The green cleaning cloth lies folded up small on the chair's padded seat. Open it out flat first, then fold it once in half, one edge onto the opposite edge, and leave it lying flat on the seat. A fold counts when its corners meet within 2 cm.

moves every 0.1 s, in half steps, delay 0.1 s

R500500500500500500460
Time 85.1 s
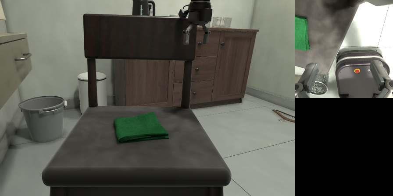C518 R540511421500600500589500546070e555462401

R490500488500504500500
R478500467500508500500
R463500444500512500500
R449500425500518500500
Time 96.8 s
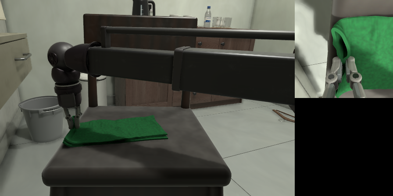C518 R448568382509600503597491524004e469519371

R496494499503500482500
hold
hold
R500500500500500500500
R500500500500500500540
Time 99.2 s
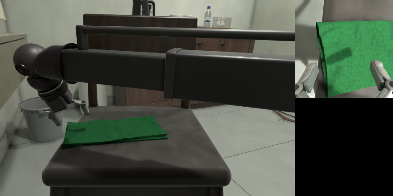C518 R450562381525588541591464522070e460519354

R579496508493456477500
R581508512480456483500
R570518513471460492500
R553526512462468505500
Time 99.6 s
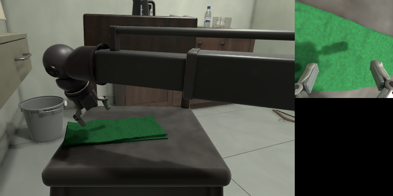C518 R468562383521589540571458556070e481519355

R538528508457478517500
R531524506456484519500
R527516507457486519500
R521508507467488514500
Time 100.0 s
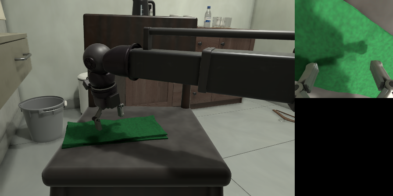C518 R475567385507599515566484574070e492519365

R516502504476490509500
hold
R502500501496500501500
R500500500
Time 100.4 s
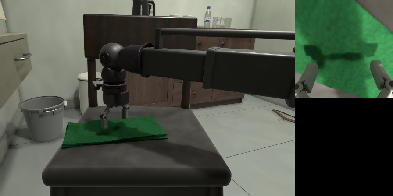C518 R477568386500600500562499579070e499519373

R500500500500500500500
hold
R500510500e500510500
R500524500e500524500
R500532500e500532500
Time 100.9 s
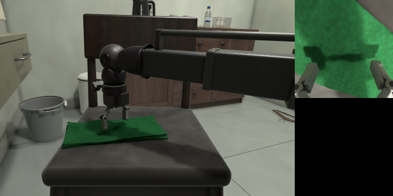C518 R477569386500600500562500578070e499520373

R500526500e500526500
R500512500e500514500
R500502500
hold
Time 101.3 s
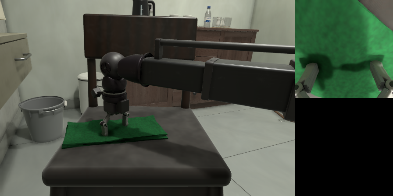C518 R477573386500600500562500578070e499525373

hold
R513500486500504500500
R525500472500510500500
R533500463500512500500
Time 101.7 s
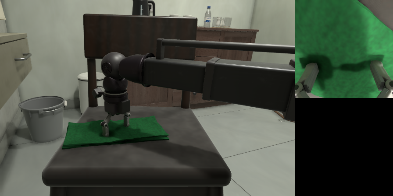C518 R479573384500600500564500577070e500525372

R535500461500512500500
R535500461500512500500
R533500461500512500500
R533500461500512500500
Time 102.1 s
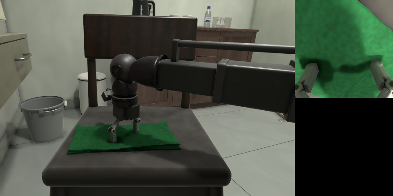C518 R487573374500600500572500570070e510525362

R533500463500512500500
R529500464500512500500
R527500469500510500500
R516500483
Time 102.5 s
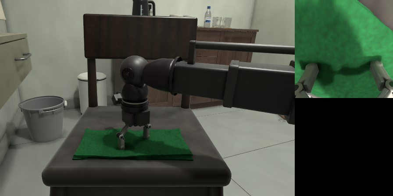C518 R493573367500600501577500564070e515525357

hold
hold
hold
R500490500e499490502
R500474500e499474502
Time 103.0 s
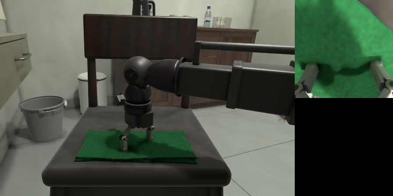C518 R494573366500600501578500563070e517524355

R500460500e499462502
R500458500e499458502
R500466500e499468502
hold
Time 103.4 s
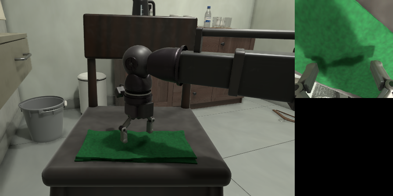C518 R495565366500600501578500563070e517516355

hold
hold
hold
hold
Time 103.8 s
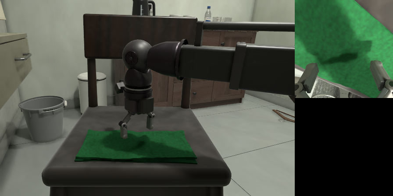C518 R495564366500600501578500563070e517516355

R485498492499486498460
R470498484501470498500
R458500477504456499500
R450500471506446498500
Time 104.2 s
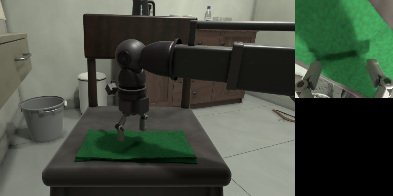C518 R490564363501600501567498574057e514515353

R444500466505440496500
R442500465503438497500
R443500469504442499500
R448500471504446499500
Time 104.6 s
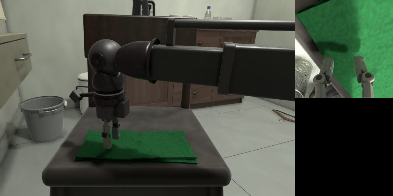C518 R478564356501600505528494596030e503515346

R459500474504456499500
R470500482502468499500
R485500490502482499500
R496500499
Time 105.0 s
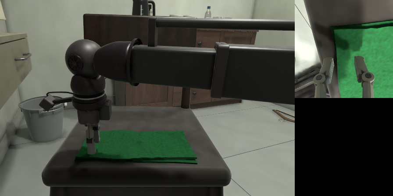C518 R470564351500600508498492600030e494515340

hold
hold
R498500501500504500500
R496500501500506500500
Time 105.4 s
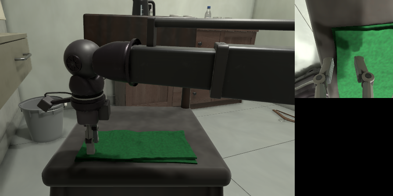C518 R469564351500600508498492600030e493515340

R497500503
hold
R500500500
hold
R500502500
R500510500e502510499
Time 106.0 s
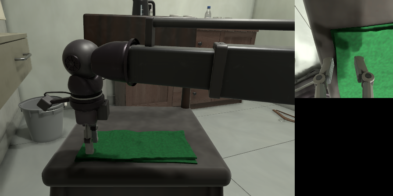C518 R469564352500600508500492600030e493515340

R500524500e502524499
R500532500e502532499
R500528500e502528499
R500514500
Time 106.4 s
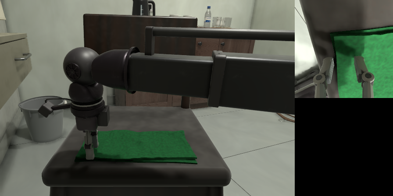C518 R469569352500600508500492600030e493521340

hold
hold
hold
R500498500
hold
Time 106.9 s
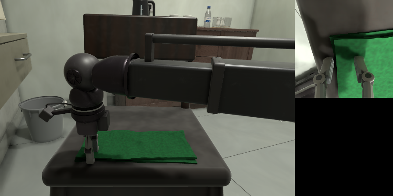C518 R469570352500600508500492600030e493522340

R500498500
hold
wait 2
R500500500500500500470
hold
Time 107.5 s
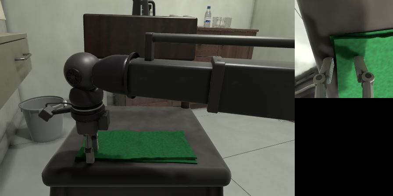C518 R469570352500600508500492600029e493521340

hold
hold
hold
hold
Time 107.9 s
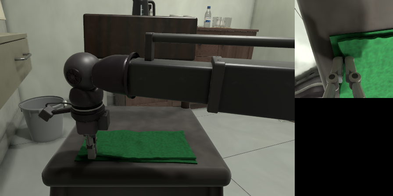C518 R469570352500600509500491600002e493521340

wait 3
R500498500
R500490500e502490501
R500484500e502484501
R500488500e502488501
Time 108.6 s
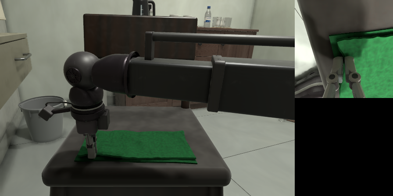C518 R469569352500600508500492600002e493520340

hold
hold
R501496510517500501500
R500490521534500503500
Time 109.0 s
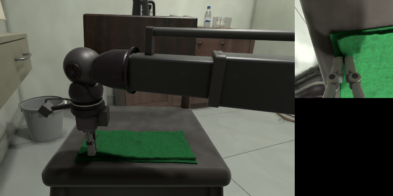C518 R469568352500600508500492600002e493519340

R499482525544500502500
R500472527551500502500
R500464537551500502500
R499462546546500501500
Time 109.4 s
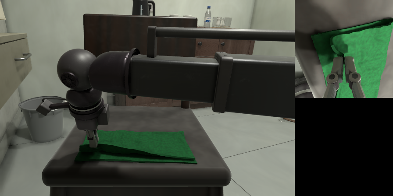C518 R469564357499592538500462592002e494519332

R497468561535500500500
R497476570525498501500
R499482575517498501500
R499486575515500500500
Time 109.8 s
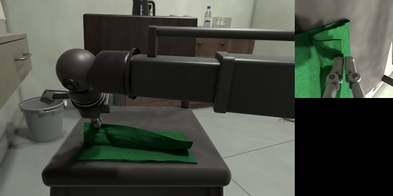C518 R469557370498579562500438579002e494519333

R497492576
R496496574
R499498575502498499500
R499500575499498498500
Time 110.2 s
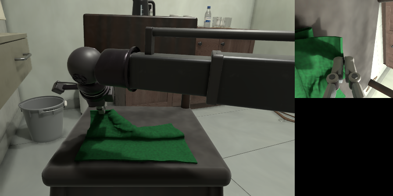C518 R468555388498575567500433575002e493519349

R498510573491498498500
R497520570481500499500
R499532563466500499500
R498540552456500498500
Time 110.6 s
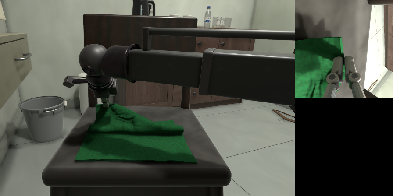C518 R468558404498581559498441581002e491519368

R498540538449500498500
R500534521448500498500
R500524515448500498500
R499516511450500500500
